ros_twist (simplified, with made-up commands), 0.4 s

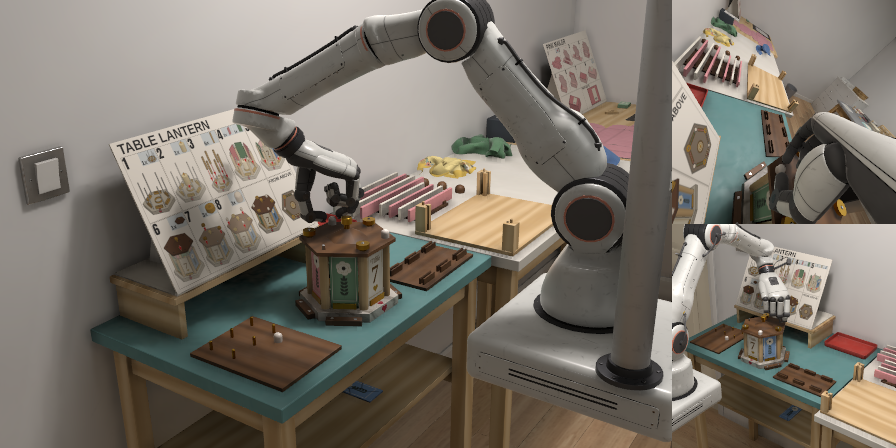R 606 -26 153, -3 -4 -100, -51 -86 6, 8, tips 24 45 155, 25 85 157, 9 62 95, -14 59 85, -31 57 77. Base. Camera -337 1160 720, 58 -73 -35, -79 -61 -3

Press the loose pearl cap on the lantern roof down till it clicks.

twist: {linear: {x: 0.000, y: 0.000, z: 0.000}, angular: {x: 0.00, y: 0.00, z: 0.00}}
gripper: {position: 0.000}
thumb: {thumb_x: 0.000, thumb_y: 0.016, thumb_z: 0.000}
index: {index_x: 0.003, index_y: -0.015, index_z: 0.000}
middle: {middle_x: -0.002, middle_y: 0.000, middle_z: 0.018}
ring: {ring_x: 0.000, ring_y: -0.005, ring_z: 0.017}
little: {little_x: 0.001, little_y: -0.002, little_z: 0.014}
cmd_vel: {linear: {x: 0.000, y: 0.000}, angular: {z: 0.000}}
